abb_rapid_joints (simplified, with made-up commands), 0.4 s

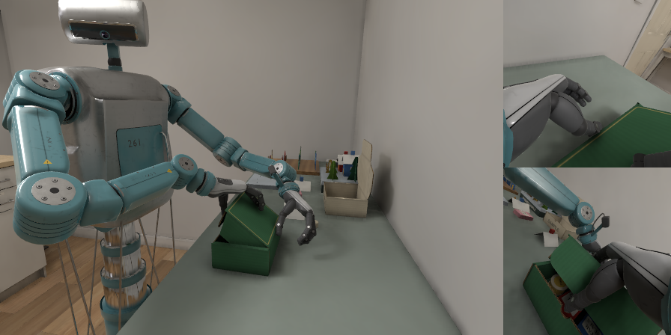R joints 52 34 -78 119 8 -52 65, 442 9 107, 23 33 -92, 80 47 37, 89, tips 17 -5 125, 21 99 126, 4 98 126. L joints 51 15 -50 61 75 -43 24, 582 2 62, -22 -72 -66, -98 19 12, 47, tips 15 -16 124, 21 -78 125, 4 -78 125. Torso joints 369. Base. Camera 694 -694 412, -30 93 -23, 95 31 1
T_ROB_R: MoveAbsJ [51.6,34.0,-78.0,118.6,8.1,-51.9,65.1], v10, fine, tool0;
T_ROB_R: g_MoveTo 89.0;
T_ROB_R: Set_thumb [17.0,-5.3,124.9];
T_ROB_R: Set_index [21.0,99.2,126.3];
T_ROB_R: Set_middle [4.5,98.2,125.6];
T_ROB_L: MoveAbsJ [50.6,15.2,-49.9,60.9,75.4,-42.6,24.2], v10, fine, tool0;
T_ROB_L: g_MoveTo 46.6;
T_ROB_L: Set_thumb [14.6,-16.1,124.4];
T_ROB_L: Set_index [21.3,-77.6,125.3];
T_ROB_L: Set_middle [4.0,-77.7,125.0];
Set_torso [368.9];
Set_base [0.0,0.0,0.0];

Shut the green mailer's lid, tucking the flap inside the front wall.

T_ROB_R: MoveAbsJ [58.1,34.7,-80.1,114.9,26.6,-48.2,59.6], v80, fine, tool0;
T_ROB_R: g_MoveTo 70.0;
T_ROB_R: Set_thumb [15.0,4.0,126.5];
T_ROB_R: Set_index [20.9,87.9,127.4];
T_ROB_R: Set_middle [4.5,94.1,125.6];
T_ROB_L: MoveAbsJ [50.4,15.3,-50.0,61.3,75.2,-42.5,24.7], v10, fine, tool0;
T_ROB_L: g_MoveTo 54.5;
T_ROB_L: Set_thumb [16.5,-8.2,124.8];
T_ROB_L: Set_index [21.3,-77.7,125.3];
Set_base [0.0,0.1,0.0];
